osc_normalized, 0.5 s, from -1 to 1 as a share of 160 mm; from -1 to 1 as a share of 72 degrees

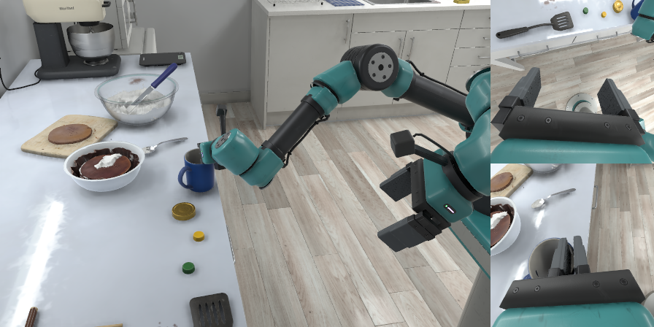R 829 -231 109, 26 -85 -45, -96 -29 -1, 9. L 584 319 299, 57 -33 -75, -37 -92 13, 94. Camera 860 800 691, -10 -85 -52, -99 12 1

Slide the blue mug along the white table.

[-0.020, -0.007, -0.036, 0.000, 0.004, -0.001, -0.04, 0.000, 0.000, 0.000, 0.000, 0.000, 0.000, -1.00]
